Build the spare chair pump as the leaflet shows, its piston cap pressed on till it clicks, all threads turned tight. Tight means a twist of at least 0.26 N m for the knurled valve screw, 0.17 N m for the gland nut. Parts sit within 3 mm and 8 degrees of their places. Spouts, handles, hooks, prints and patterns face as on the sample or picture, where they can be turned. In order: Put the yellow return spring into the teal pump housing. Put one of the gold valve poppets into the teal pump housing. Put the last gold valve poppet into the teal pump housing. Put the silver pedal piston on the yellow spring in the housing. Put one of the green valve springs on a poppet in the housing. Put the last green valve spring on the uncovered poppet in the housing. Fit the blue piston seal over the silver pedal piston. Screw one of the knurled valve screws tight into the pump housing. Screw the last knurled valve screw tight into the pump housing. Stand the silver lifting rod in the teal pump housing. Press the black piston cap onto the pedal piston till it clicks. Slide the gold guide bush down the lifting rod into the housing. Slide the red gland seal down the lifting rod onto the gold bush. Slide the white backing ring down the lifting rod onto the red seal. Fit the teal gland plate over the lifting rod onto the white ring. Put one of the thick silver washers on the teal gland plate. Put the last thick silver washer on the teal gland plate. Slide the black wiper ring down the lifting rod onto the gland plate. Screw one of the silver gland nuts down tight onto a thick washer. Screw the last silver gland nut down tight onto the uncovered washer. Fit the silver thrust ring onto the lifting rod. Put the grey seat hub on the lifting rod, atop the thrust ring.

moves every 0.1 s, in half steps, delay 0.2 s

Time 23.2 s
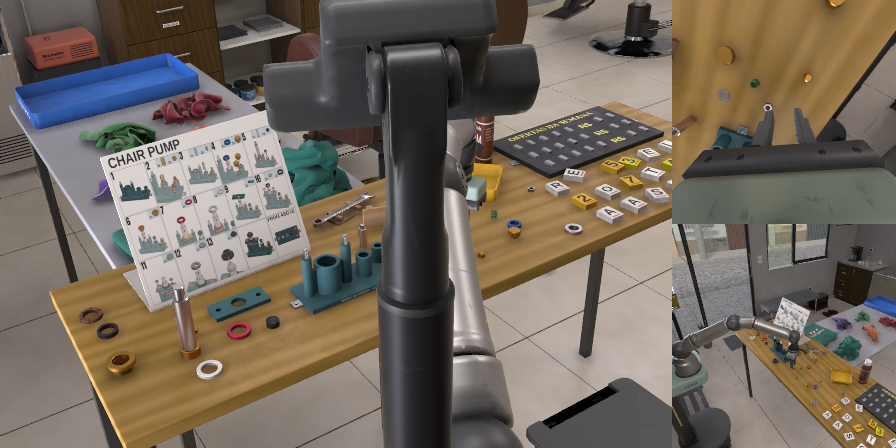C530 R544699574500600500587500450028e521623487

R538516509
R520514505
R506510503
hold
hold
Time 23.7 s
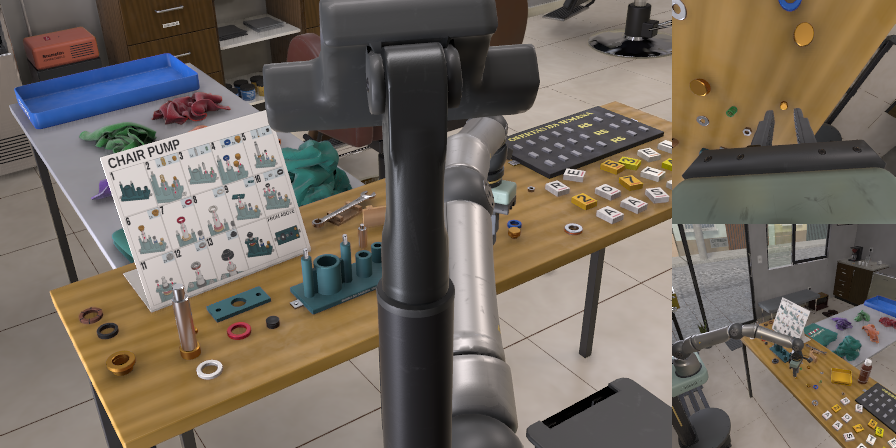C530 R556703577500600500587500450028e531632491

R500498500
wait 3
R500508500
R500516500
R500526503
R500530503
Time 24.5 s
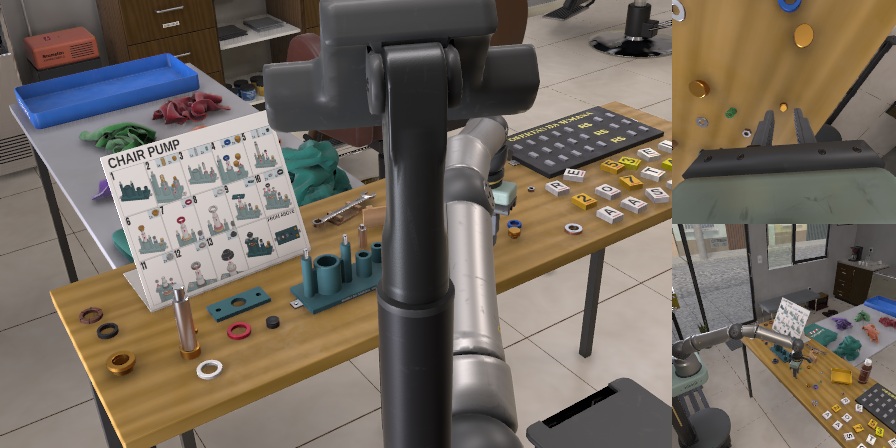C530 R556704577500600500587500450028e531632491

R500528500499500499500
R500518500
R500508500
hold
R500500500
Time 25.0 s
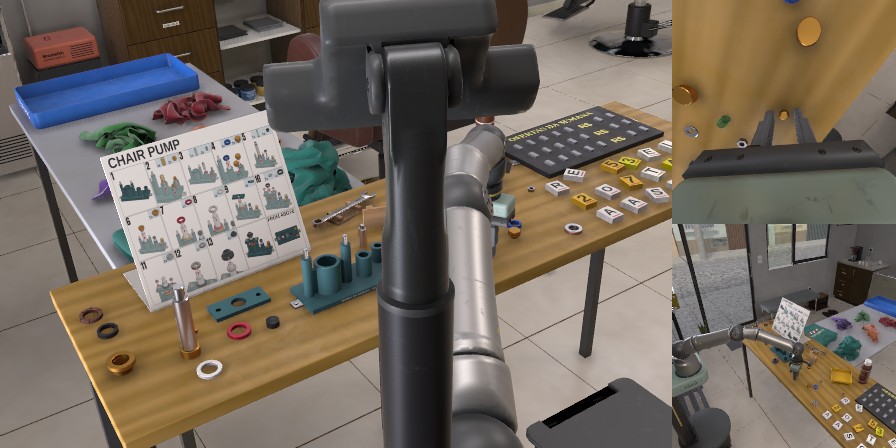C530 R556711578500600499587499450028e531636492

hold
R500500500500500500472
hold
hold
hold
R500498500
